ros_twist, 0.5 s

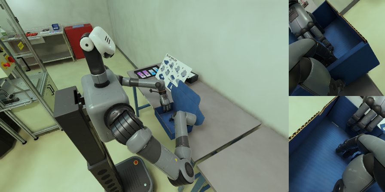R 473 -43 897, 1 2 -100, 10 99 2, 96, tips 18 -7 123, 29 106 123, 6 107 124, -18 107 121. L 475 130 922, 0 1 -100, 7 100 1, 13, tips 17 -34 122, 25 -63 124, 6 -64 123, -14 -63 121. Base. Camera 22 -527 1737, 30 70 -64, 90 -43 -5

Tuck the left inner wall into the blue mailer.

right_twist: {linear: {x: 0.000, y: 0.000, z: 0.000}, angular: {x: 0.00, y: 0.00, z: 0.00}}
right_gripper: {position: 0.096}
right_thumb: {thumb_x: 0.000, thumb_y: 0.000, thumb_z: 0.000}
right_index: {index_x: 0.000, index_y: 0.000, index_z: 0.000}
right_middle: {middle_x: 0.000, middle_y: 0.000, middle_z: 0.000}
right_ring: {ring_x: 0.000, ring_y: 0.000, ring_z: 0.000}
left_twist: {linear: {x: 0.002, y: 0.004, z: 0.005}, angular: {x: -0.03, y: 0.01, z: 0.01}}
left_gripper: {position: 0.000}
left_thumb: {thumb_x: 0.000, thumb_y: 0.000, thumb_z: 0.000}
left_index: {index_x: 0.000, index_y: 0.004, index_z: -0.001}
left_middle: {middle_x: 0.000, middle_y: 0.004, middle_z: -0.001}
left_ring: {ring_x: 0.000, ring_y: 0.004, ring_z: 0.000}
cmd_vel: {linear: {x: 0.000, y: 0.000}, angular: {z: 0.000}}
